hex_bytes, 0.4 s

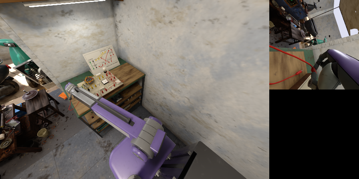R -618 703 594, -2 84 54, -95 -18 24, 0, tips 18 37 104, 20 58 104, 7 32 70, -8 28 64, -17 31 56. Base. Head -42 50. Camera 1673, 0 76 65, 100 0 0

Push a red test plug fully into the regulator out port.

6688115C1938964D15FF78028347E48087D17D98008008007F580E800800800800800800800800800
